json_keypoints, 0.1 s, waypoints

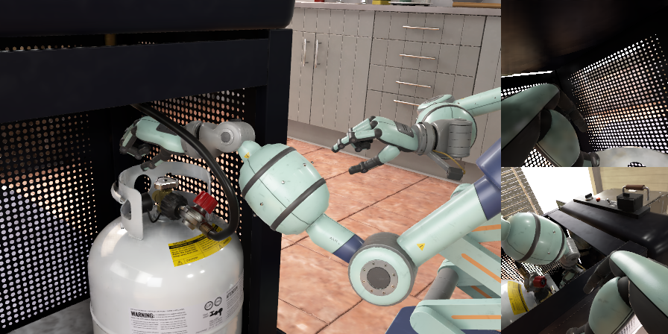R 406 110 634, 76 30 -57, 29 62 72, 36, tips 15 12 124, 15 81 125, 6 44 74, -10 40 66. L 732 353 633, 69 0 -72, -66 -40 -63, 20, tips 15 -23 124, 16 -71 125, 6 -44 74, -10 -40 66. Camera 67 973 922, 52 -79 -32, -83 -55 3
{"right": {"points": [315.0, 73.8, 702.4, 398.4, 92.9, 613.7, 414.6, 127.7, 654.0], "thumb": [15.4, 11.9, 124.0], "index": [14.8, 81.4, 125.3], "middle": [6.2, 43.6, 74.1], "ring": [-9.9, 40.0, 65.8]}, "left": {"points": [648.4, 352.6, 719.3, 718.4, 345.0, 620.1, 744.7, 361.1, 645.4], "thumb": [15.1, -22.5, 124.2], "index": [15.5, -71.0, 125.5], "middle": [6.0, -43.8, 74.5], "ring": [-9.7, -40.2, 66.4]}}

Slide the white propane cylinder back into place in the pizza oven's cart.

{"right": {"points": [314.3, 74.0, 702.4, 397.7, 93.1, 613.7, 414.0, 128.0, 654.1], "thumb": [15.3, 11.6, 124.0], "index": [15.8, 81.0, 125.3], "middle": [6.2, 43.7, 74.0], "ring": [-9.9, 39.9, 65.0]}, "left": {"points": [663.3, 345.9, 715.5, 728.8, 341.7, 613.0, 756.1, 357.3, 637.6], "thumb": [15.4, -22.5, 124.4], "index": [15.4, -71.2, 125.5], "middle": [5.9, -43.8, 75.0], "ring": [-10.7, -40.0, 66.0]}}
